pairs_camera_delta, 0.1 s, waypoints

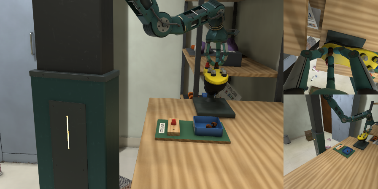R 336 -145 1331, 8 95 30, -36 31 -88, 18, tips 0 -18 152, 15 9 152, -15 9 152. Base. Camera 1207, 1 -97 -25

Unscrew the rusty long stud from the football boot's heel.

position x=+0 y=+1 z=+0 rotation rx=-0.3 ry=-1.1 rz=+0.1 grip=+1 thumb thumb_x=+0 thumb_y=+0 thumb_z=+0 index index_x=+1 index_y=+0 index_z=+0 middle middle_x=+0 middle_y=+0 middle_z=+0 | base forward=+0 left=+0 turn_left=+0.0
